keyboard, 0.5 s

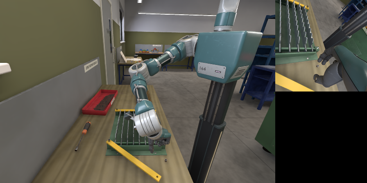R 87 439 428, -1 100 1, 61 0 79, 36, tips 15 22 125, 24 72 125, 6 73 126, -10 40 66, -21 39 60. Base. Camera 553, 1 38 93, 100 -2 0

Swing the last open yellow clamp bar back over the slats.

> d1 s1 B 38 69 0.0
